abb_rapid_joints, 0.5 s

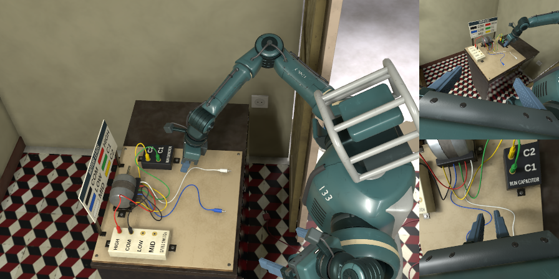R joints 113 43 -119 104 89 -61 -124, 524 -190 99, 32 7 -95, 8 -100 -5, 21. L joints 38 75 47 143 -52 95 27, 225 239 372, 67 -53 -52, -67 -74 -11, 110. Torso joints 446. Base. Camera 278 816 1398, 10 -65 -75, -99 -10 -5
T_ROB_R: MoveAbsJ [113.5,43.1,-119.3,103.7,89.4,-60.5,-124.1], vmax, fine, tool0;
T_ROB_R: g_MoveTo 21.2;
T_ROB_L: MoveAbsJ [38.1,75.2,46.7,143.2,-52.2,94.9,26.9], vmax, fine, tool0;
T_ROB_L: g_MoveTo 110.0;
Set_torso [446.3];
Set_base [0.0,0.0,0.0];

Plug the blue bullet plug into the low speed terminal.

T_ROB_R: MoveAbsJ [109.3,30.0,-115.0,93.6,110.0,-74.8,-123.6], vmax, fine, tool0;
T_ROB_L: MoveAbsJ [38.1,74.9,46.8,143.3,-52.2,95.0,27.0], vmax, fine, tool0;
Set_base [0.1,0.0,0.0];
